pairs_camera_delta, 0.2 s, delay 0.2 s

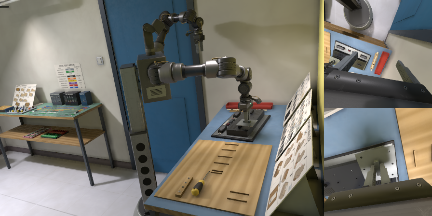R 522 74 1623, 15 94 29, -58 32 -75, 13. L 291 -438 2025, 14 94 30, 37 -33 87, 110. Base. Camera 738, -15 -94 -30

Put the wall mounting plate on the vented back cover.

R: position x=+0 y=-1 z=+0 rotation rx=+0.0 ry=-0.1 rz=-0.1 grip=-13 | L: position x=+0 y=+0 z=+0 | base forward=+0 left=+0 turn_left=+2.0
